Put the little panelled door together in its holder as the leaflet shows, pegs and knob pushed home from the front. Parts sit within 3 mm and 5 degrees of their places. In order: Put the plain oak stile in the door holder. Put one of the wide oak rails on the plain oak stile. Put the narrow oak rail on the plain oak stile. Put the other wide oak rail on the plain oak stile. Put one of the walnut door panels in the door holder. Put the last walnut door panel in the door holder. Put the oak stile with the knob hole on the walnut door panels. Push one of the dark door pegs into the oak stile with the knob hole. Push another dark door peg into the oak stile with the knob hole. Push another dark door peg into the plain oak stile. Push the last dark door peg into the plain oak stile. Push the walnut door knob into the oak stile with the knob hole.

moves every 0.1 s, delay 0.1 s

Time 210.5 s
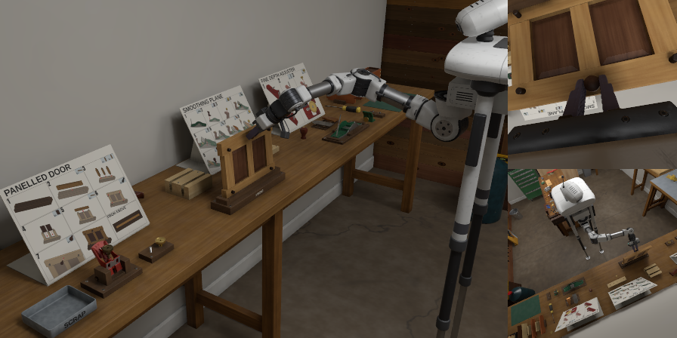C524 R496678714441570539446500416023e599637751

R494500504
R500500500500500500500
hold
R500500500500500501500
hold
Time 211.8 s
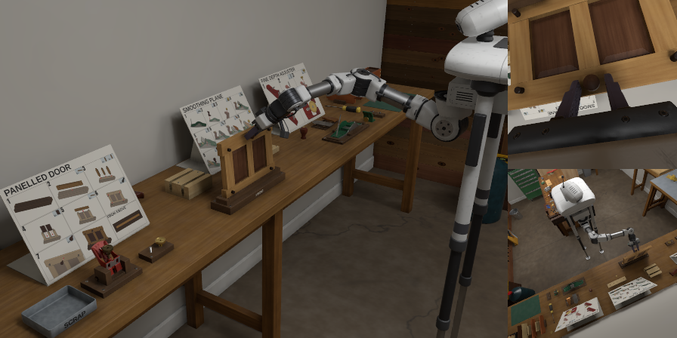C524 R496678714440570539445500416044e599636751

hold
R502500499
R504500497
R506500496
R506500496
R506500496
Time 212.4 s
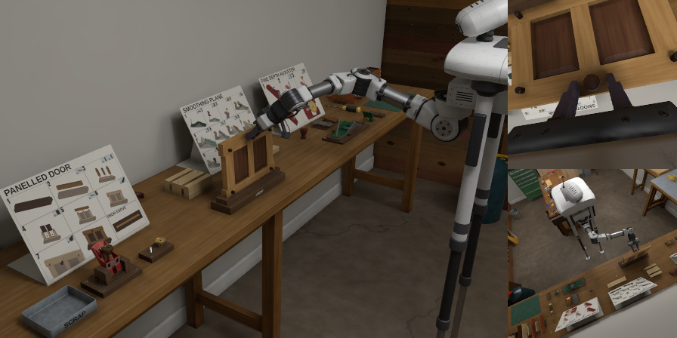C524 R498678713440570539445500416044e599636752

R506500495
R509500493
R513500491
R517498486
R520494480499500498500
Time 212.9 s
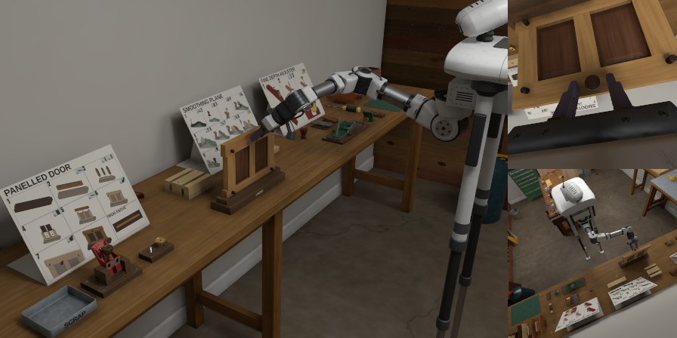C524 R503677709440570539445500416044e601634753

R524489473497500495500
R528485466495500492500
R528484465494500491500
R525485468494500492500e495496489
R520488475496500494500
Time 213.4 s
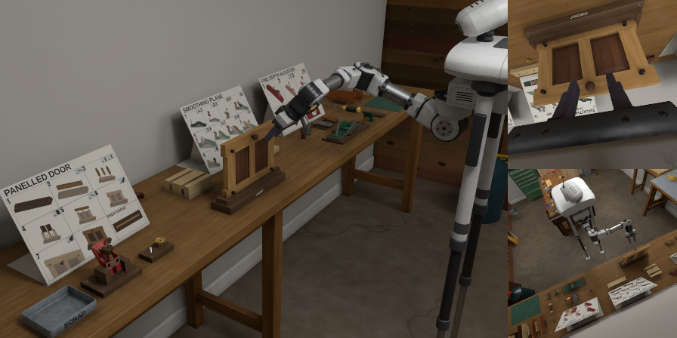C524 R517670694448579534445500416044e599629748

R514492482498500496500
R508495490499500498500
R503498497
hold
hold
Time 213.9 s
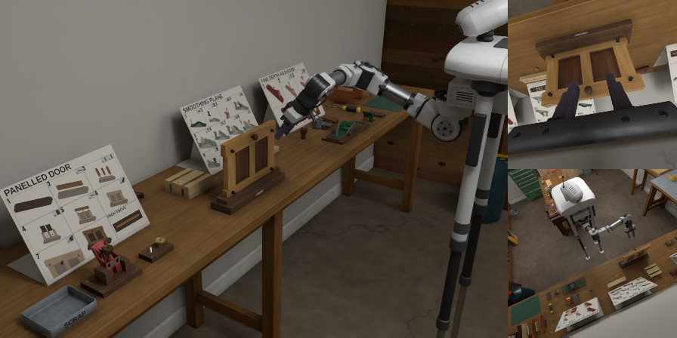C524 R523667687452582532445500416044e599628745

hold
hold
hold
hold
hold
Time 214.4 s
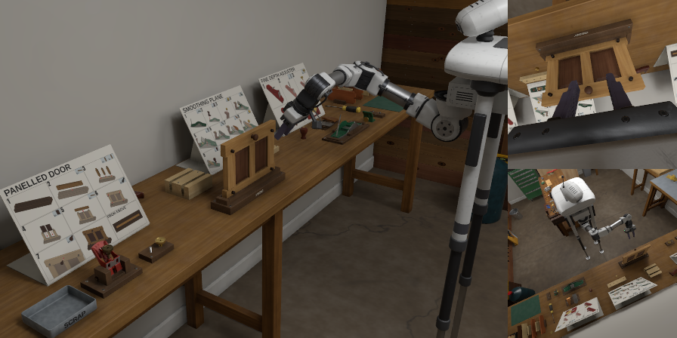C524 R523667687452582532445500416044e599628745

hold
hold
hold
hold
hold
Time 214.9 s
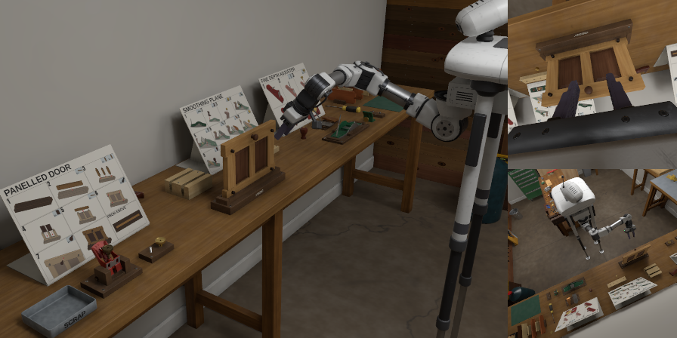C524 R523667687452582532445500416044e599628745

done
